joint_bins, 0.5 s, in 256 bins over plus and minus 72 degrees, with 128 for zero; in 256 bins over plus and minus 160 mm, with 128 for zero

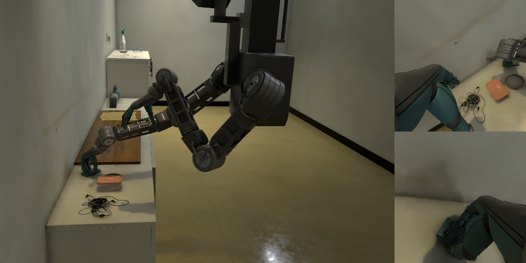R joints 43 14 -37 45 0 -60 65, 702 -292 15, 0 0 -100, 79 -62 0, 40, tips 16 19 124, 21 74 125, 4 74 125, -13 74 121. L joints 27 -12 -39 116 -18 -115 31, 459 -32 319, 0 0 -100, -100 0 0, 96, tips 15 12 123, 21 -106 124, 4 -106 125, -13 -107 122. Torso joints 56. Base. Camera 452 1412 715, -15 -95 -28, -99 15 4

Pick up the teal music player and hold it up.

113 146 127 183 137 101 123 69 128 128 128 128 128 128 128 128 128 128 128 128 128 128 128 128 128 128 128 255 128 128 128 128 128 128 128 128 128 128 128 128 128 128 128 128
